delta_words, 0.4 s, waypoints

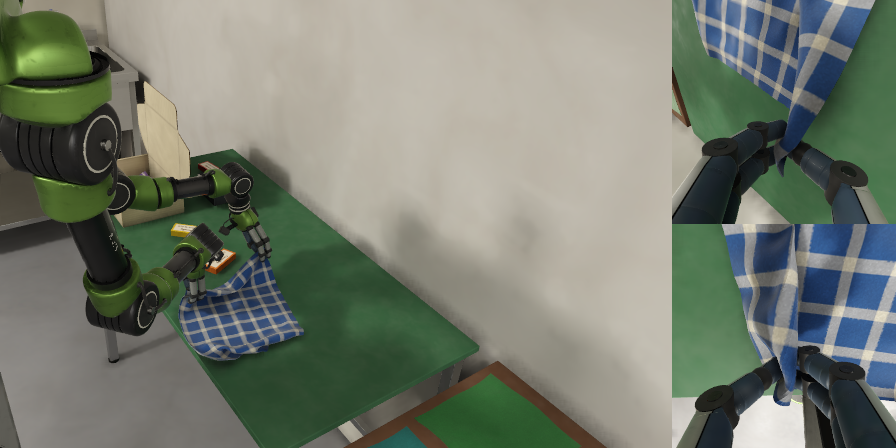R -290 1025 1267, -2 100 8, 59 7 -80, 0, tips 0 -5 145, 12 4 147, -12 4 146. L -122 986 1422, 51 79 -33, -48 59 65, 0, tips 0 2 145, 12 -5 147, -12 -2 147. Base. Camera 1071, 4 52 85, 100 -9 0

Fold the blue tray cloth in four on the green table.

R right 13 down 19 near 16 tipnear 4 tipright 1t500528481i500476486m500478488 L right 11 down 13 near 15 tipaway 0t500472481i500525487m500523486 B500500500
